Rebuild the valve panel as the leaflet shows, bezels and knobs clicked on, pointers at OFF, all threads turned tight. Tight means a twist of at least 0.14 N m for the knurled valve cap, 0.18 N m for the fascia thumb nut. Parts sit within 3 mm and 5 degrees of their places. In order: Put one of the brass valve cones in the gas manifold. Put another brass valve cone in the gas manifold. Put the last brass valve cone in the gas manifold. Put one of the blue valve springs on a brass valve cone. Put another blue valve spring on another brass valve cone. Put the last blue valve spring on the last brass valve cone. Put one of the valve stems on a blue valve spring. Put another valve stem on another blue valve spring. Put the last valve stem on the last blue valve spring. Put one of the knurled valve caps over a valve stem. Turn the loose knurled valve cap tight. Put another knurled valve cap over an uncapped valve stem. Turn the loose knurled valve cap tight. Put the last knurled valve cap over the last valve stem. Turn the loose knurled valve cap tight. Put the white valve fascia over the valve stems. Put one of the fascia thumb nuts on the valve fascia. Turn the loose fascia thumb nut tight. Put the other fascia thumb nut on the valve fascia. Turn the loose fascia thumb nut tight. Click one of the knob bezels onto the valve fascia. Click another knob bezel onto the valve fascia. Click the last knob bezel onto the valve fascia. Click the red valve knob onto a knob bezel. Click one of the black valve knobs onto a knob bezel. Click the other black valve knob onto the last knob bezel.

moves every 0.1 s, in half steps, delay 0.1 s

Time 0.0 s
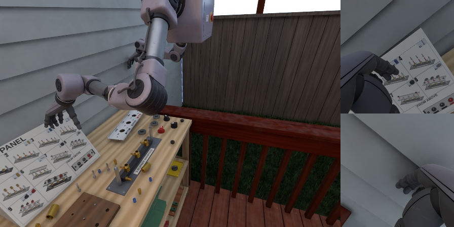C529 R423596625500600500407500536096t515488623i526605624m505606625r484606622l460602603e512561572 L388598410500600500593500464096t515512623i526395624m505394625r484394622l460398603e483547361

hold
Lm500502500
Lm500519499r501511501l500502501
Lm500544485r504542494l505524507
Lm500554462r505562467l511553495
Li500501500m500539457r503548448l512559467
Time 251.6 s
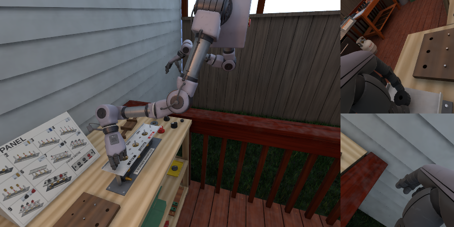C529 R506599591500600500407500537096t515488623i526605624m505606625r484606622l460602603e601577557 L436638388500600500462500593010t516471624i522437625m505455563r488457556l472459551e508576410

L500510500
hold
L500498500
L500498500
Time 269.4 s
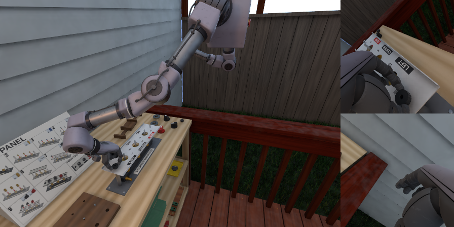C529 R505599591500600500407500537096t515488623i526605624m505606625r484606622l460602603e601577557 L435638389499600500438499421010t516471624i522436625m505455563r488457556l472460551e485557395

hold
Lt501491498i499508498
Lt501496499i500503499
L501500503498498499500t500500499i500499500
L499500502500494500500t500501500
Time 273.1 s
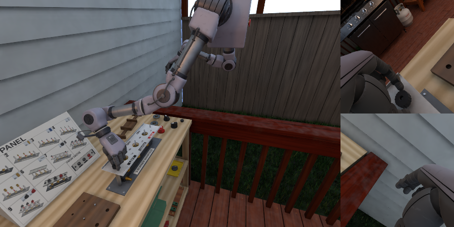C529 R506599591500600500407500537096t515488623i526605624m505606625r484606622l460602603e601577557 L436638389500600500421500562018t515477624i522430626m505456574r489460566l473462559e495570413

L500500500500504500500t500495500i499507499
L500500500500504500500t500495500i499508499
L500500500500506500500t500499500i500503499
L500500500500510500500t500495499i499507498m500500499
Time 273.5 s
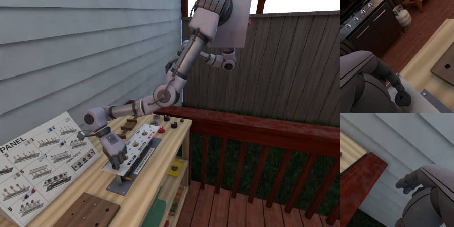C529 R506599591500600500407500537096t515488623i526605624m505606625r484606622l460602603e601577557 L436638389500600500422500563012t515473625i522436626m505456574r489460566l473462559e495570413

L500500500500522500500t501490497i499511496m500500497r500500497l500500498
L501500498500538500500t501488497i499513496
L501500498500570500500m500500497r500500497l500500497
L500500496500598500500m500500497r500500497
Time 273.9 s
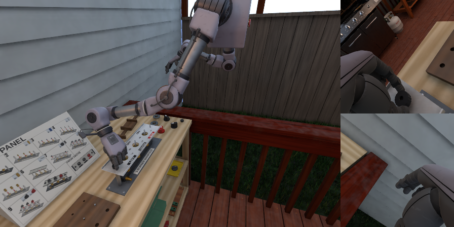C529 R506599591500600500407500537096t515488623i526605624m505606625r484606622l460602603e601577557 L437638389500600500437500578010t515472624i522437626m505456571r489460563l473462557e502574412

L500500496500614500500m500500497l500500498
L500500496502616501500m500500497r500500497l500500498
L498500495502614501500
L497500497502616501500m500500497r500499497l500499498
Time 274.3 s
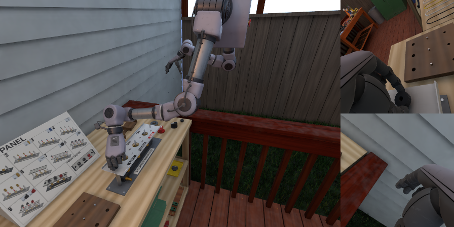C529 R506599591500600500407500537096t515488623i526605624m505606625r484606622l460602603e601577558 L436638388501600500511500599010t514472624i522437626m505456567r489460560l473462555e522578403

L497500497500618500500
L496500498502616501500t503489497m500500497r500499498l500499498
L496500498502616501500
L496500498504614502500
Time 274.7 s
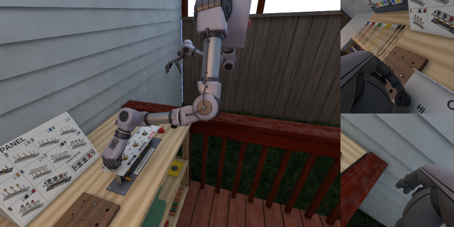C529 R506599591500600500407500537096t515488623i526605624m505606625r484606622l460602603e601577558 L436638387501600499581499559010t514472624i522437626m505456564r488458557l473461552e535571385

L496500500504608502500m500499499r500499499l500499499
L496500500504600502500
L496500500503592499500
L496500500503586499500
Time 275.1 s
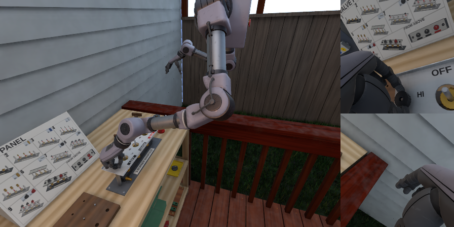C529 R506599591500600500407500537096t515488623i526605624m505606625r484606622l460602603e601577557 L435638387500600499599500489011t515472624i522437626m505455563r488458556l472460551e533560370

L497500501503582499500
L497500501502582501500
L499500502500582500500
L498500504501584498500
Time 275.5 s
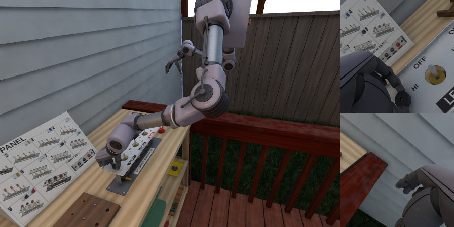C529 R506599591500600500407500537096t515488623i526605624m505606625r484606622l460602603e601577557 L435638388500600499577500436011t515472624i522438626m505455563r488457556l472460551e523553365

L498500504501594498500
L498500504501608498500
L500500504501616498500
L501500503501616498500
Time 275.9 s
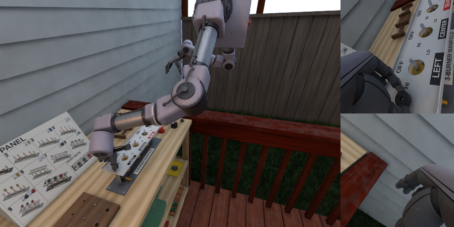C529 R506599591500600500407500537096t515488623i526605624m505606625r484606622l460602603e601577557 L434638388499600499519500402011t516472624i522438626m505455563r488457556l472460551e506556375

L503500503499618497500
L503500503498612495500
L502498505498580495500t500490497
hold
